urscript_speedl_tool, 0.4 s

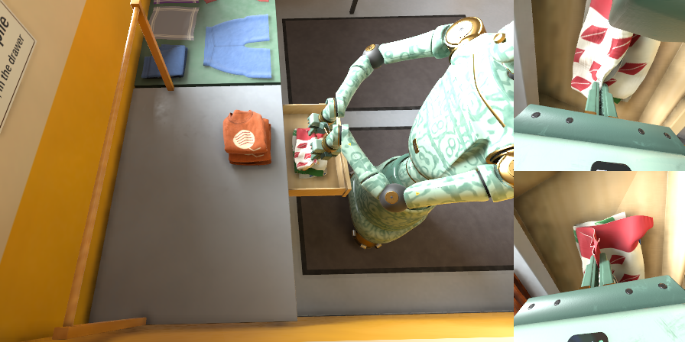R 236 1124 694, -29 96 5, 96 29 1, 4. L 237 1122 570, -29 96 4, 96 29 2, 4. Base. Camera 1896, -1 91 41, 100 1 0

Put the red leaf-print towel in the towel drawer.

speedl(in_tool([-0.001, 0.037, 0.024, -0.03, 0.00, 0.00]), a=5) # right
rq_move(255) # right
speedl(in_tool([-0.001, 0.036, 0.025, -0.03, 0.00, 0.00]), a=5) # left
rq_move(255) # left
set_base([0.000, 0.000, 0.000])
